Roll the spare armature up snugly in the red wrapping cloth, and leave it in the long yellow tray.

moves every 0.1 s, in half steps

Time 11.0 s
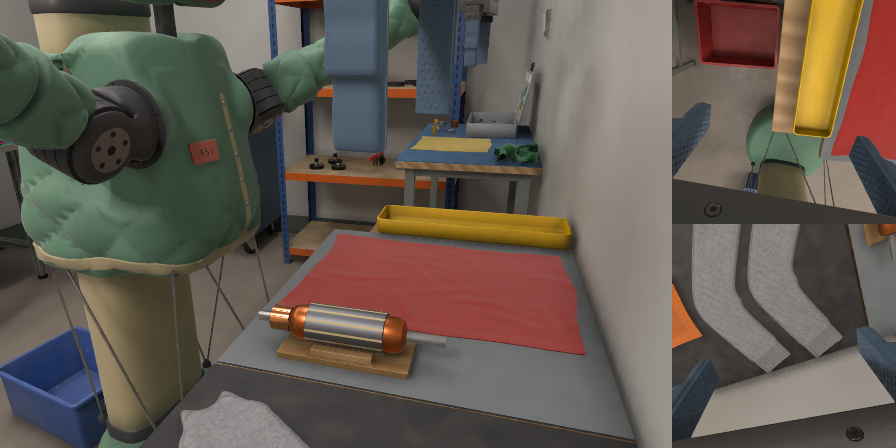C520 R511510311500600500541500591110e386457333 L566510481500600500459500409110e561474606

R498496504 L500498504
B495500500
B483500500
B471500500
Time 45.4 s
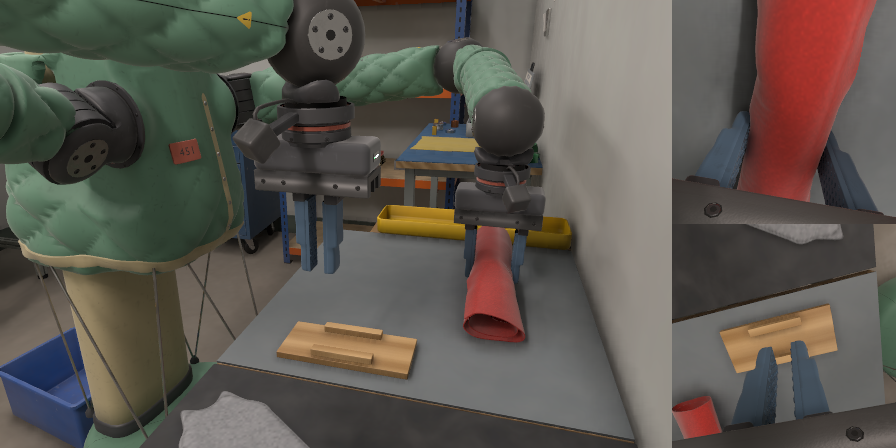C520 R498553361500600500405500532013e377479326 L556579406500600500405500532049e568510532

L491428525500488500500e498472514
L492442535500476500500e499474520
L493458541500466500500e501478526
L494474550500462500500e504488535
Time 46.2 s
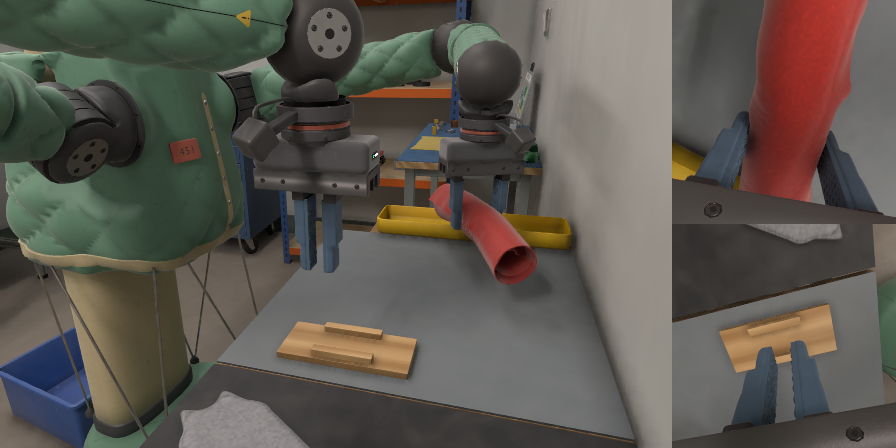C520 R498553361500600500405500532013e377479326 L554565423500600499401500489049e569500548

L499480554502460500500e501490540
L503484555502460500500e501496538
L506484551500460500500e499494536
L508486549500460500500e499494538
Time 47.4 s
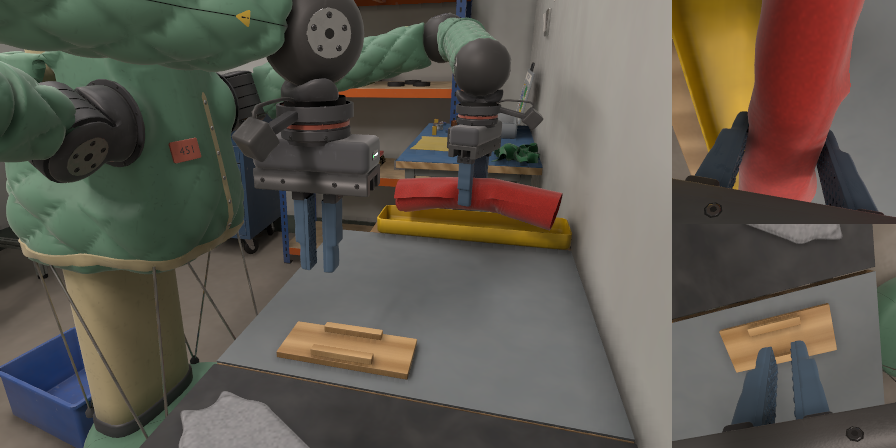C520 R498553361500600500405500532013e377479326 L560565452500600500442500418050e567496578

L514494548500460500500e495504538
L515492544500462500500e494500530
L513492540500466502500e495500528
L507492527500478502500e498504516
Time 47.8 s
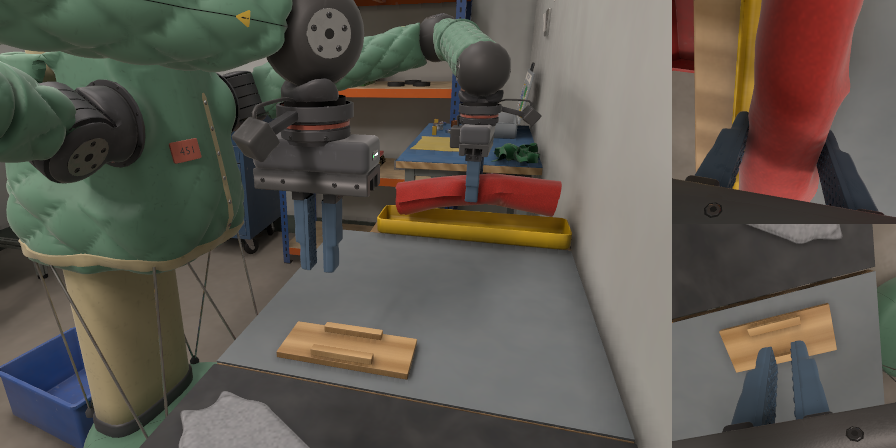C520 R498553361500600500405500532013e377480326 L563565461500600500467500406050e566496587

Le502506502
hold
hold
L500488502
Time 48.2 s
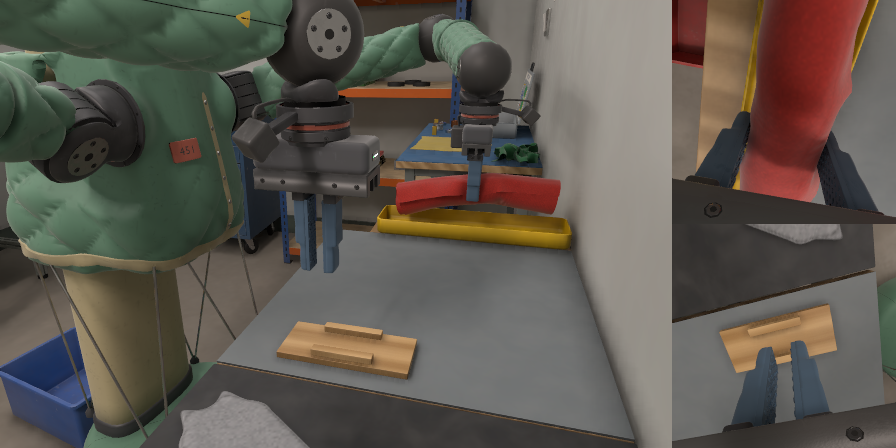C520 R498553361500600500405500532013e377479325 L564566462500600500470500405050e566496588

hold
L500492502
L498512500
L496530498
L496536498e508520483
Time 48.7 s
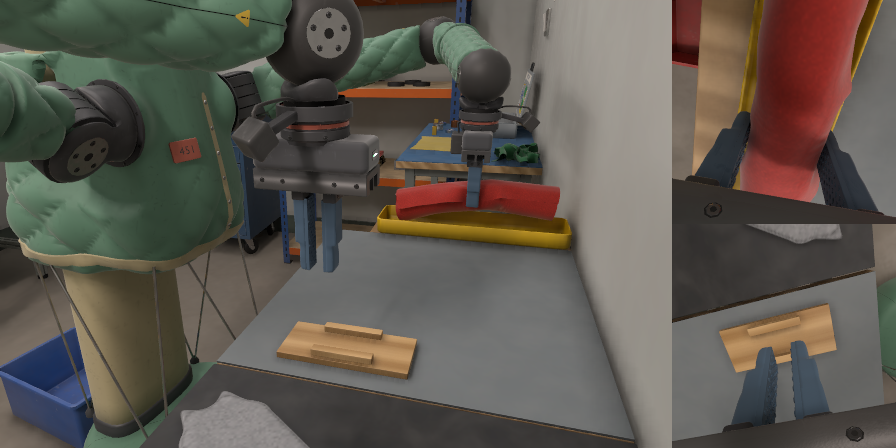C520 R498553361500600500405500532013e377479325 L564570461500600500470500405050e566498587

L498528500e506514485
L498520502e506516487
L498516502e507520491
L498516502e507518491
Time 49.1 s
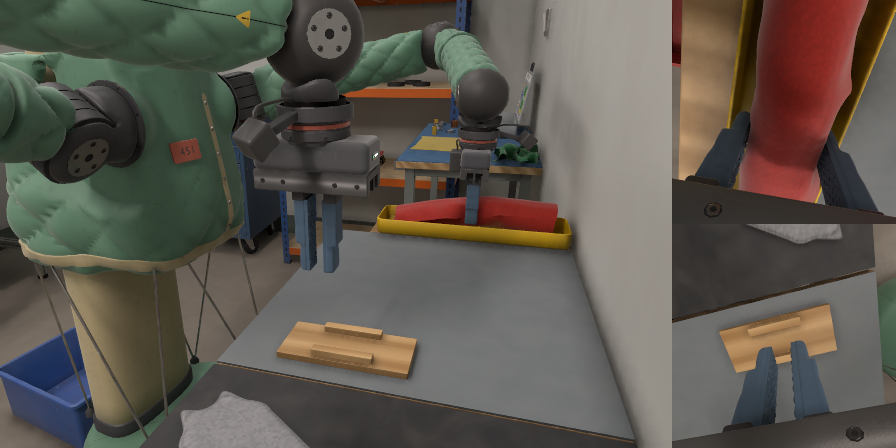C520 R498553361500600500405500532013e377480326 L563577461500600500470500405050e567501586

L500514502e505514489
Le503508488
L498498502
hold
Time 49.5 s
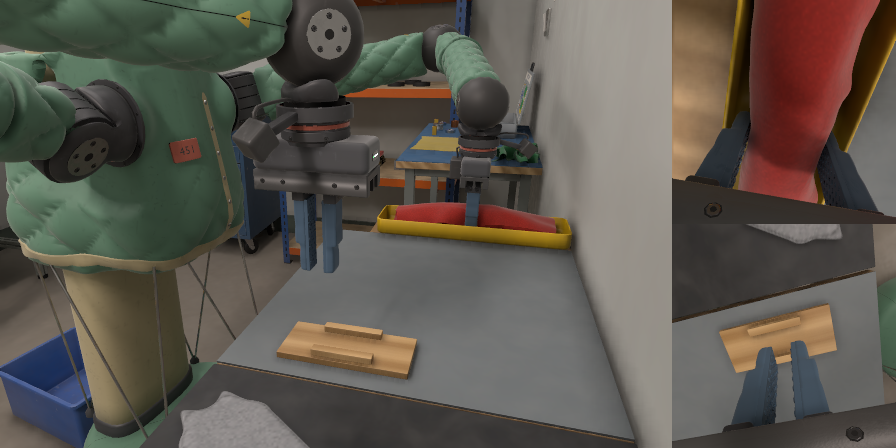C520 R498553361500600500405500532013e377479325 L563580461499600500470500405050e568502586

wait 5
L500500504500500498510
L500498502500500498508
L498494502
L498490502
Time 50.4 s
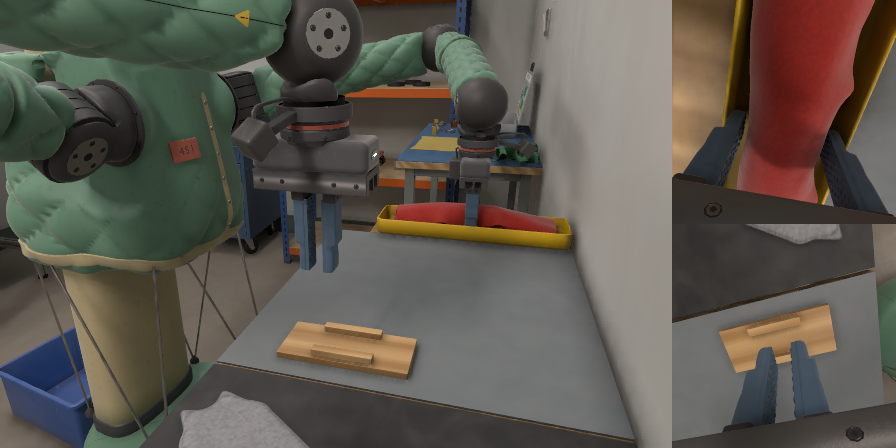C520 R498553361500600500405500532013e377479325 L563579461500600500470500405057e568502585

L500474504
L500454504
L498436504e494474499
L491426505498500500532e492468501
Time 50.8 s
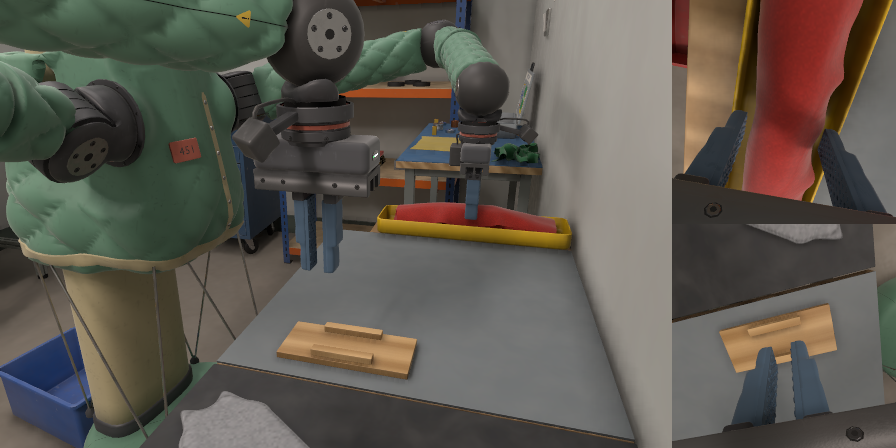C520 R498553361500600500405500532013e377479325 L563572461500600500470500405058e567498586

R498496502 L474420511e489468505
L456418517500500500500e489468509
L441418523e487466510
L437418522e485460508
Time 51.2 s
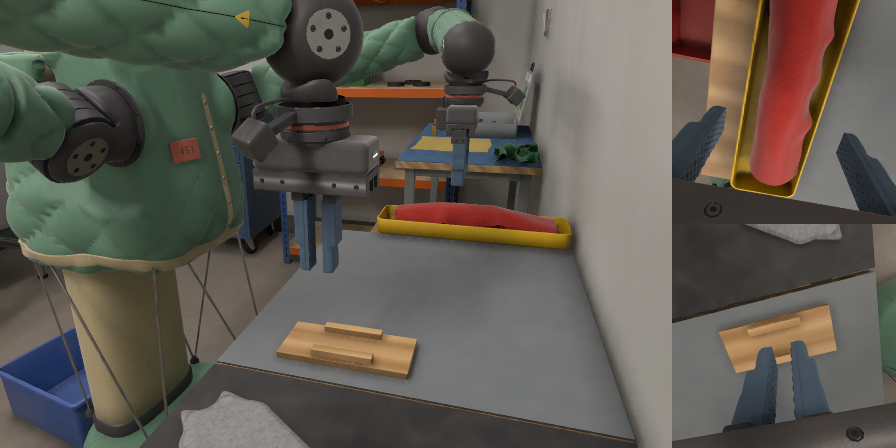C520 R498553361500600500405500532013e377479325 L557558463500600500470500405088e563490590

L445432521
L460448515
L479474509
L491490505
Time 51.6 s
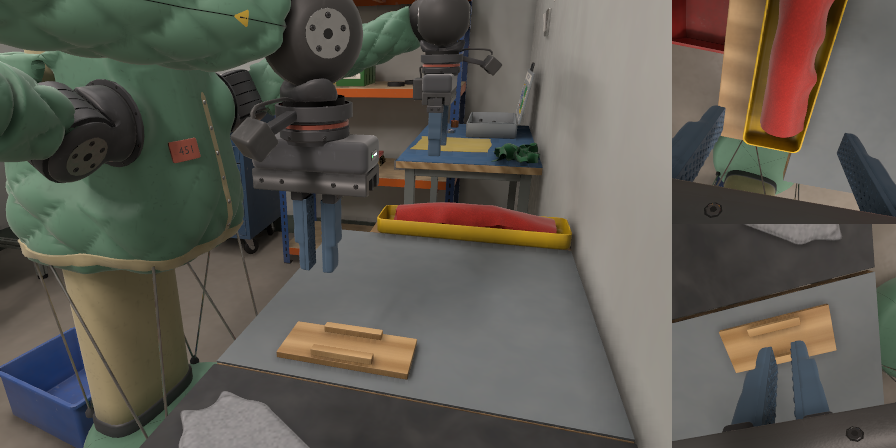C520 R497553361500600500405500532013e377479325 L547545467500600500470500405090e561485592

hold
hold
hold
hold
